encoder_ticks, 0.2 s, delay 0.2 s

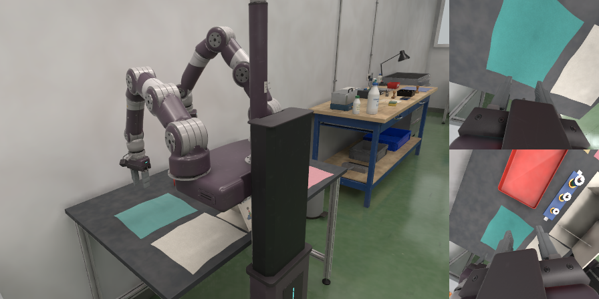R joints -15 25 5 113 -18 33 77, 452 -121 337, 15 -13 -98, -73 -69 -2, 50. L joints -9 52 9 93 0 26 -70, 488 125 175, -1 0 -100, -98 -21 1, 50. Torso joints 911. Base. Camera -637 730 761, 67 -66 -34, -72 -70 -4
1874,2332,2101,3330,1839,2419,2924,50,1951,2645,2147,3103,2051,2349,1253,50,911,0,0,2048

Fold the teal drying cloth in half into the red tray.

1866,2478,2136,3223,1872,2376,3070,50,1992,2686,2156,3074,2057,2326,1152,50,911,0,0,2048
